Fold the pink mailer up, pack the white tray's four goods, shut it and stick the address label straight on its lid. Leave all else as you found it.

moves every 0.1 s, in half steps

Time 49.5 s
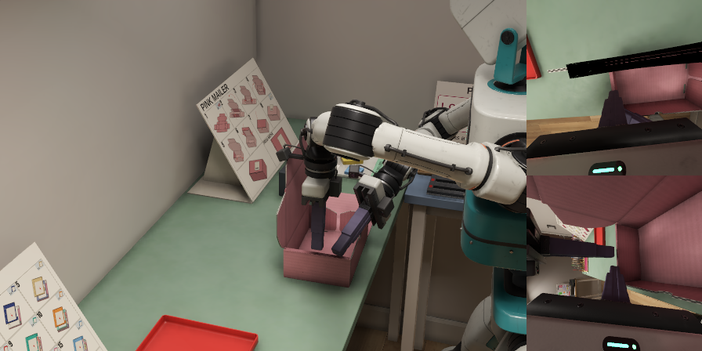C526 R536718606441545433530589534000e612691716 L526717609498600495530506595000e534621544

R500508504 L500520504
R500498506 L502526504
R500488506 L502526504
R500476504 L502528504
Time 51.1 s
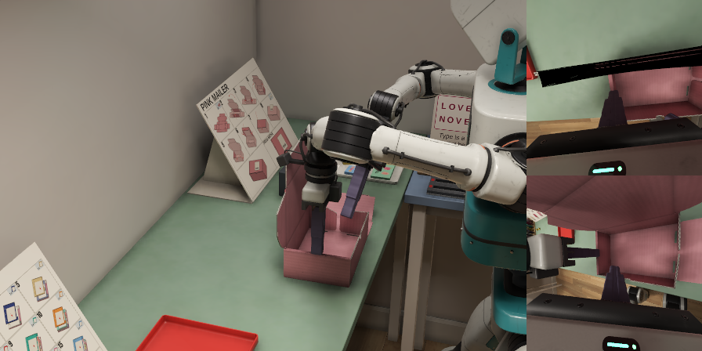C526 R543709631467583454539556573000e602661727 L526720610498600494530506595000e533623545

R495496542527490484523
R495496542527490484500
R495496542527490484507
R495494544527490484500
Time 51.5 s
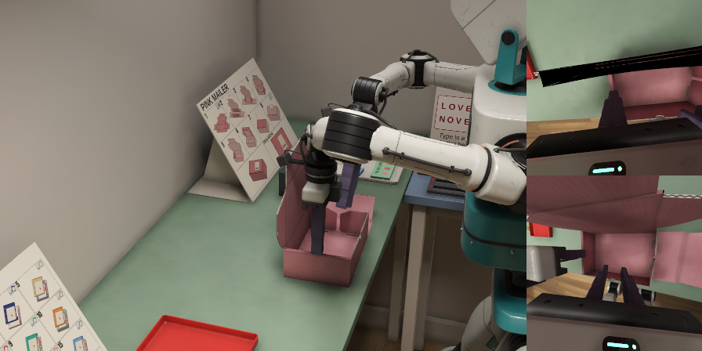C526 R543708640481594470538535586030e595654723 L526720610498600494530506595000e533623545

R497496548525490486495
R506506568515492491500
R515516587504494496483
R520522597
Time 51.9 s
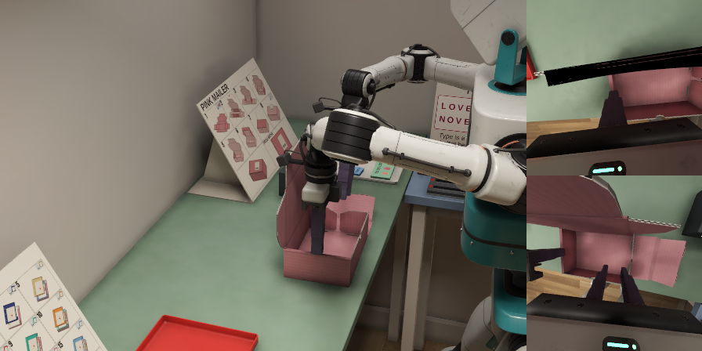C526 R544709655490598480534522591030e599651726 L526720610498600494530506595000e533623545

R518522597498496500470
R518524597498496498500
R518528597498496498500
R518530597498496498500
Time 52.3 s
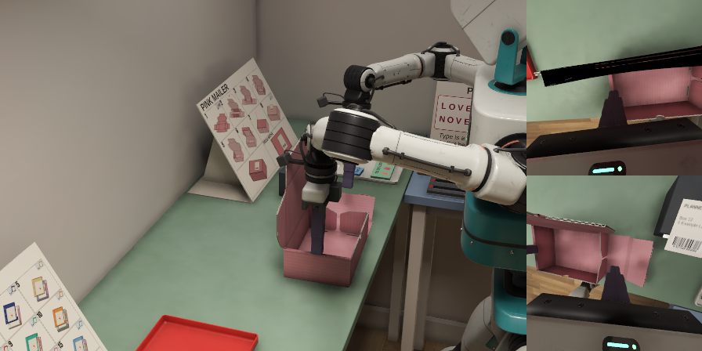C526 R549714676490597478532524592000e617652735 L526720610498600494530506595000e533623545

R518532595498496498500
R516538591498496498500
R513548581498498500500
R507570550498498500500e522508503
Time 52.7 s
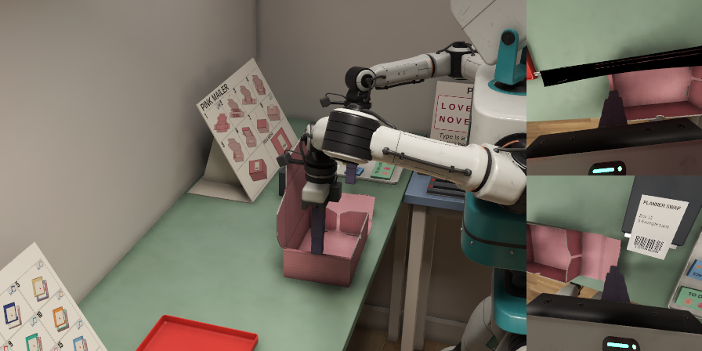C526 R553722696492597476529526592000e630653737 L526720610498600494530506595000e533623545

R501586520e500514498
R498558504
R498520500
hold
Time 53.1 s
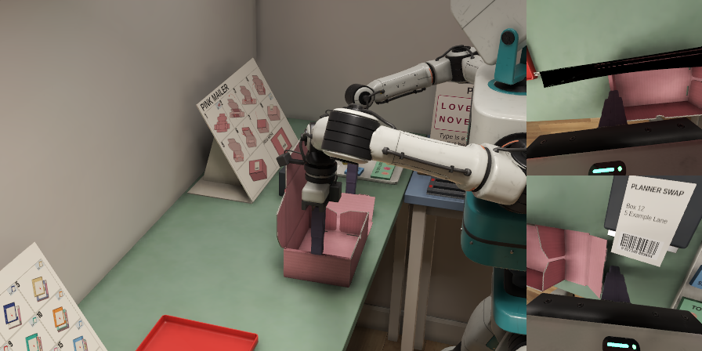C526 R554734699492597475529526592000e630655737 L526720610498600494530506595000e533623545

hold
hold
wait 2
R496502500
hold
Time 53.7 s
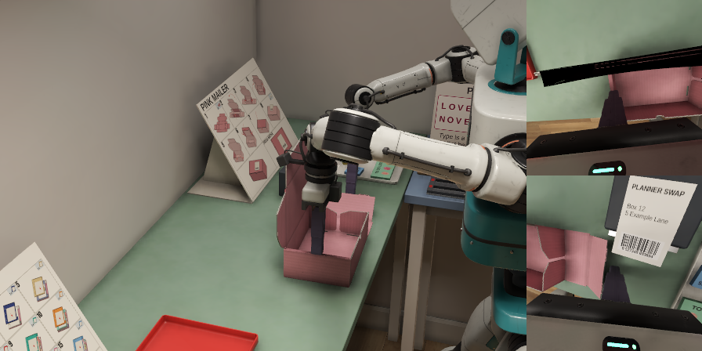C526 R553734699492597475529526592000e629655737 L526720610498600494530506595000e533623545

hold
hold
R493498482484500503500
R486494467470500508536
R486486465467500510500
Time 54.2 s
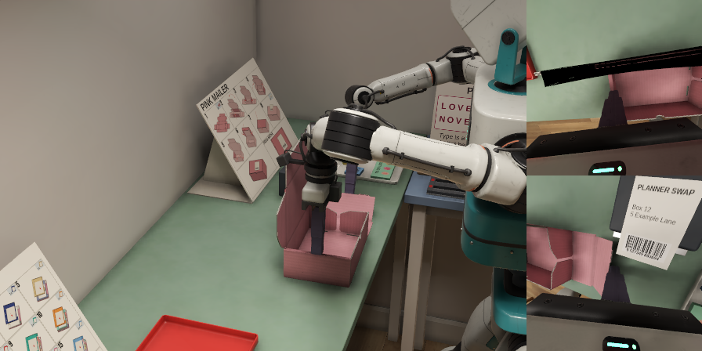C526 R552733695489593465528537589000e631656737 L526720610498600494530506595000e533623545

R488474465469500510500
R488468469472500508500
R488468473478500505540
R493482482488500503540
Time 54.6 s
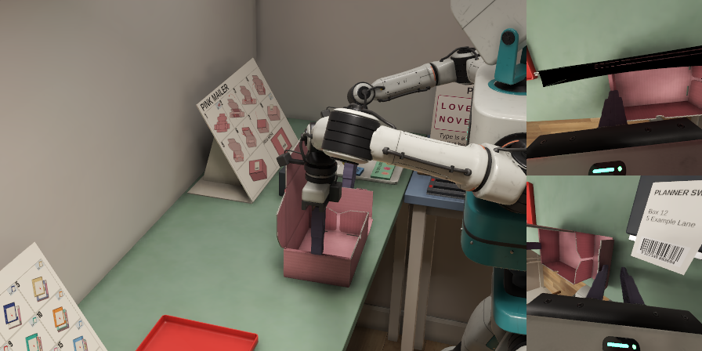C526 R550727688483583447525556579040e633657738 L526720610498600494530506595000e533623545

R496496494496500502532
R498500498498500500500
R498498496
R493488478
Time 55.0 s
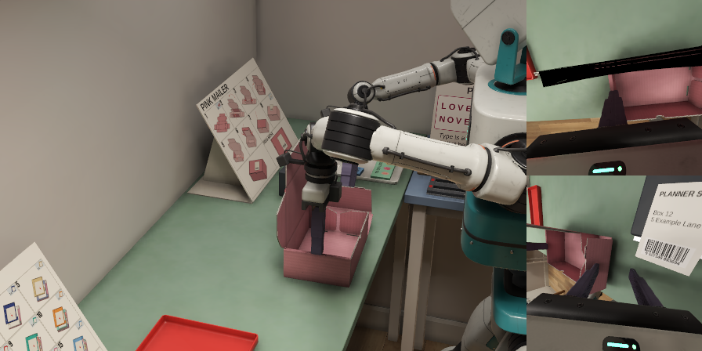C526 R550726687483582445525558578072e633657738 L526720610498600494529506595000e533623545

R485478457
R483480445
R481488443
R480496441
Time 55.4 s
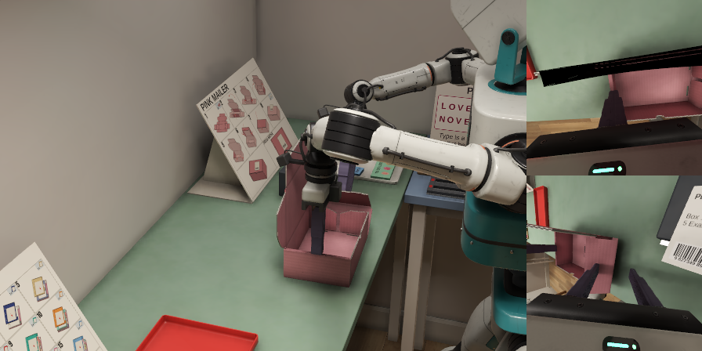C526 R546721676483582445525557578072e628657737 L526720610498600494529506595000e533623545

R480500441500500500496
R481504443502500500500e457504489
R483506443506500498492e453502487
R485510449516498495500e441498482
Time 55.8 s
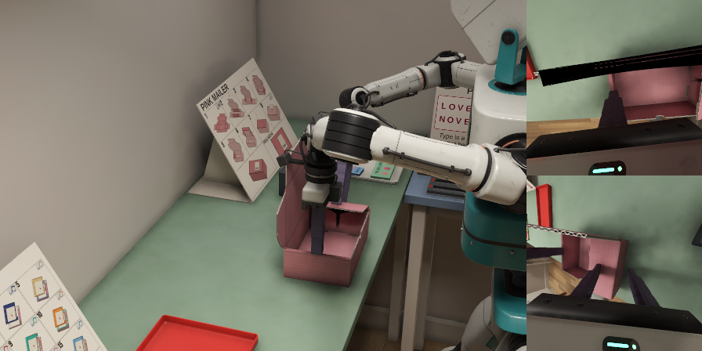C526 R542721663483583447525556579064e619659734 L526720610498600494529506595000e533623545

R487514459525498490500e428496474
R490516473531500490500
R491516485533500490500
R494518492535500490500
